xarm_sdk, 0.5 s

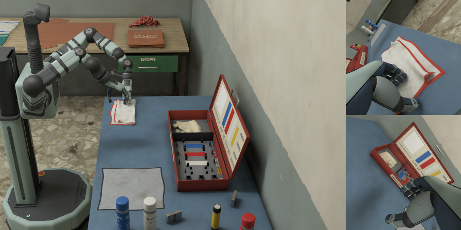R 462 -316 240, 0 0 -100, 100 -1 0, 52, tips 12 7 105, 18 72 105, 3 72 106, -11 72 102. L 486 90 16, 0 -2 -100, 1 100 -2, 47, tips 12 -10 104, 18 -69 106, 3 -69 105, -11 -69 102. Base. Camera 546 -1924 1132, 9 85 -52, 100 -9 3
right.set_servo_cartesian([462.4, -316.3, 240.4, -179.9, -0.2, 89.5])
right.set_gripper_position(550)
right.move_thumb(12.3, 7.1, 104.5)
right.move_index(17.9, 71.9, 105.0)
right.move_middle(3.2, 71.8, 105.6)
right.move_ring(-11.0, 71.9, 102.5)
left.set_servo_cartesian([486.0, 90.2, 15.8, -179.1, 0.3, 179.6])
left.set_gripper_position(490)
left.move_thumb(12.3, -9.9, 104.3)
left.move_index(17.6, -69.0, 105.5)
left.move_middle(3.4, -69.1, 105.3)
left.move_ring(-10.5, -69.2, 102.3)
base.move(0.0, 0.0, 0.0)

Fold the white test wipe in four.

right.set_servo_cartesian([462.5, -316.3, 240.3, -179.9, -0.2, 89.5])
right.set_gripper_position(554)
right.move_thumb(12.4, 6.9, 104.5)
right.move_index(17.8, 72.1, 105.0)
right.move_middle(3.3, 72.0, 105.6)
right.move_ring(-11.0, 72.1, 102.5)
left.set_servo_cartesian([486.3, 90.4, 12.4, -179.1, 0.3, 179.6])
left.set_gripper_position(493)
left.move_thumb(12.4, -9.7, 104.2)
left.move_index(17.6, -69.2, 105.5)
left.move_middle(3.4, -69.2, 105.3)
left.move_ring(-10.5, -68.9, 102.3)
base.move(0.0, -0.2, 0.0)
